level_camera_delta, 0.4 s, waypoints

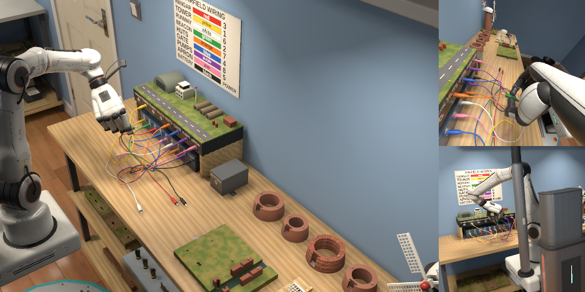R -326 1026 1508, 32 95 3, 31 -7 -95, 0, tips 24 52 154, 26 78 156, 10 64 89, -14 61 80, -31 59 72. Base. Camera 1181, 0 59 81, 100 0 0

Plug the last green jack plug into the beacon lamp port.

R521521575502471496500t501508497i502491495m500499500r500500500l501499501 B500500500
